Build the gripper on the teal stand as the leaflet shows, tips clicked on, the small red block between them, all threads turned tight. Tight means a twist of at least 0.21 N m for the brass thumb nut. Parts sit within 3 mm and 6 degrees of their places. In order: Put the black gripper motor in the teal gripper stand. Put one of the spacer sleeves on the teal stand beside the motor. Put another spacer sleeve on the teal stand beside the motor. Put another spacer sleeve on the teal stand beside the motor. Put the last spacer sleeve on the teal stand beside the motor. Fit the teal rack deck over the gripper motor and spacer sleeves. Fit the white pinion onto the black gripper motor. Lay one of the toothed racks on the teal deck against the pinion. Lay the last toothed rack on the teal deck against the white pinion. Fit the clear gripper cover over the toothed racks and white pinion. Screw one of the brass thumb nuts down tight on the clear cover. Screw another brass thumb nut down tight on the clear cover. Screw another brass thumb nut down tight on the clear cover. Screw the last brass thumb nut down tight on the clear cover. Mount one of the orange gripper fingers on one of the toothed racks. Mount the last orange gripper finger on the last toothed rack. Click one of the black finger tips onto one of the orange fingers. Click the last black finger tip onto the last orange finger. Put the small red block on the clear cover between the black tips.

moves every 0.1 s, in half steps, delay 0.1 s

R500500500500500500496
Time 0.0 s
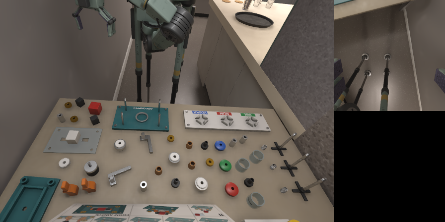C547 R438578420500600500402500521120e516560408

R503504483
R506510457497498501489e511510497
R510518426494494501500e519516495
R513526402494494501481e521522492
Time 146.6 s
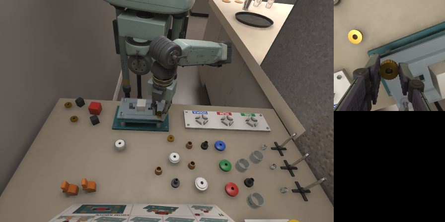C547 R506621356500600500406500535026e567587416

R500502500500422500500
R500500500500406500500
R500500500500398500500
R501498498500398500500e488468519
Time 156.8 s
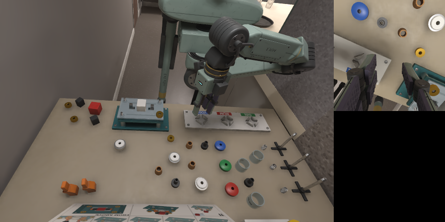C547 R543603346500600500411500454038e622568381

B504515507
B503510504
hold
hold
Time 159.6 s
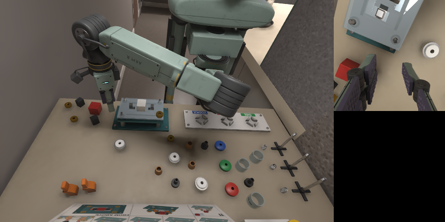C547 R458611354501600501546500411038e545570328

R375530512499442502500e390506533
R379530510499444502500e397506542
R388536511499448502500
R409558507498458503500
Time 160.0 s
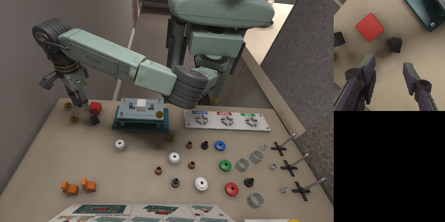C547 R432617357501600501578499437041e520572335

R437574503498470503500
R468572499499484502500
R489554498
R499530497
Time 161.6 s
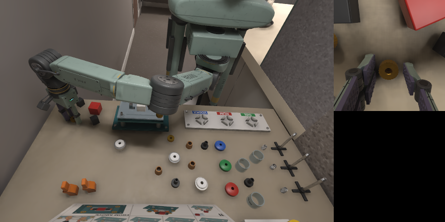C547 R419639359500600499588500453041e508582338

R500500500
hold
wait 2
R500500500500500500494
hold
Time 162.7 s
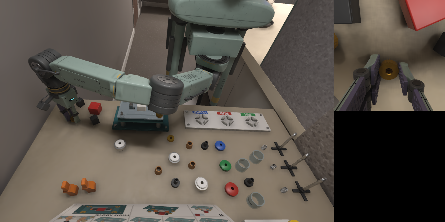C547 R419639359500600499588500453026e507582338

R522434502500490500500
R546420502500480500500e537460493
R574424506500470500500e561474474
R599438507501458498500e579476467
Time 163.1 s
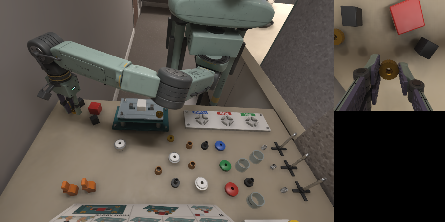C547 R426625359499600499592500462026e512576338

R612452508501452498500e586488464
R616454510501452498500e593488468
R616456510502452497500e595478479
R616454510502450497500e593484482
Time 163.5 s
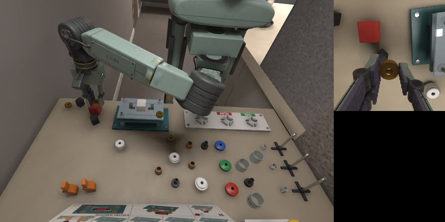C547 R449614361499600499600501495026e530572331

R610460509502454497500e583498483
R597472506501458498500e579496490
R561500505501474498500
R528522503502488497500
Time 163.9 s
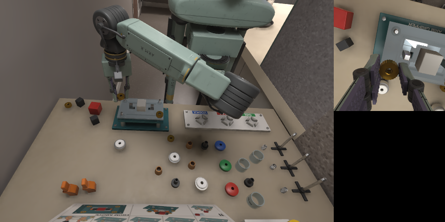C547 R471607363499600499596502527026e550569328

R506524501
hold
hold
hold
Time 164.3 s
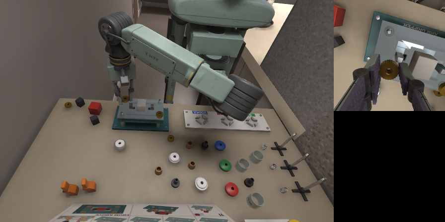C547 R473611363500600500596500529026e553570327

hold
R496500514
R490500531
R485502552
R482508559
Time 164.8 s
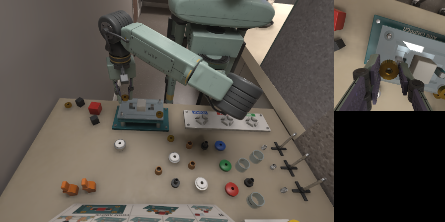C547 R472611366500600500596500529026e551569328

R487524544e472500504
R496536518e487516494
R501534503
R501522498
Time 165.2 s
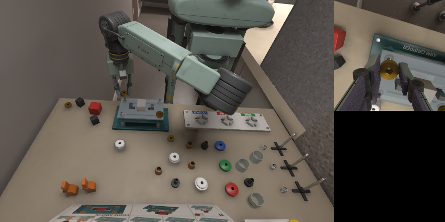C547 R469615375500600499596500529026e545569329

R498516499
R500514500
hold
hold
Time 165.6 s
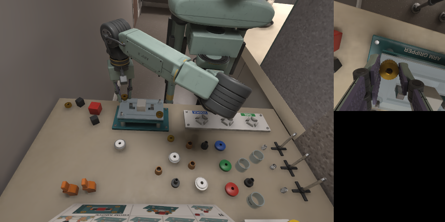C547 R469619375500600500596500529026e545570328

R500504500500528500490
R500506500500558500500
R498506499500586500500e480546483
R498506499500602500500
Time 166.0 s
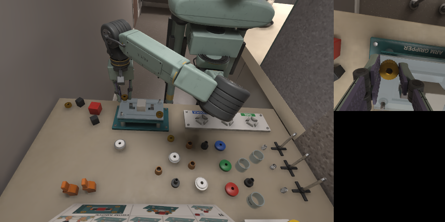C547 R469619375500600500600500509026e544573327

R498506499500610500500
R498506499500614500500e489528491
R498506499500612500500e499506497
R498506499500614500500e502506497
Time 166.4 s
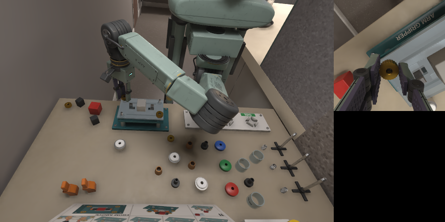C547 R469619375500600500578500437026e540581324

R500506500500612500500e503502499
R500506500500614500500e501504498
R500506500500616500500e501504498
R500506500500614500500e503500499
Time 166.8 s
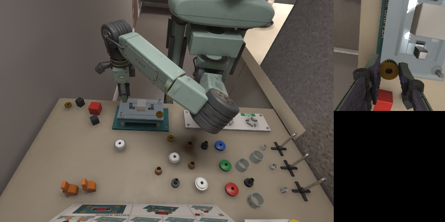C547 R469620375499600500507500400026e541582324

R500506500500612500500e498506499
R500506500500612500500e500500500
R500506500500614500500e497502501
R500506500500612500500e497502501
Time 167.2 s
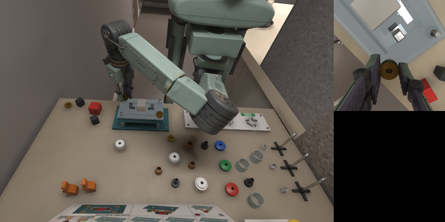C547 R469620375499600500431500428026e541582324

R500506500500612500500e500500500
R500506500500614500500e498504499
R500506500500614500500e500500500
R500506500500614500500e498504499
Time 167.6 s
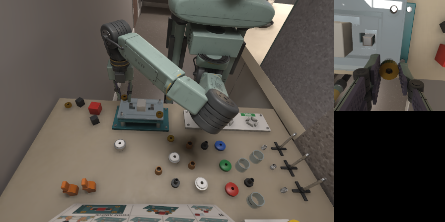C547 R469620375500600500400500501026e540582324

R500506500500614500500e500502500
R500506500500612500500e502498501
R500506500500614500500e498504499
R500506500500616500500e500500500
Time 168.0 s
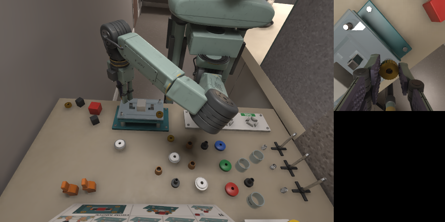C547 R469620375500600500432500573026e540581324

R501506498500616500500e495512497
R501506498500608500500e495514497
R501506498500594500500e498506499
R500506500500574500510
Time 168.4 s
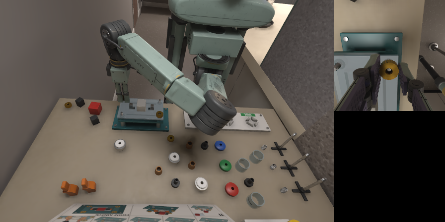C547 R469620375500600500508500600026e539583324

R500506500500544500509
hold
hold
R500500500500496500500
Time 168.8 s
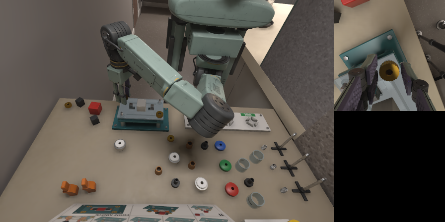C547 R469621375501600500541500591035e539585323

R500500500500472500500
R500500500500444500500
R500498500500418500500
R500500500500400500500
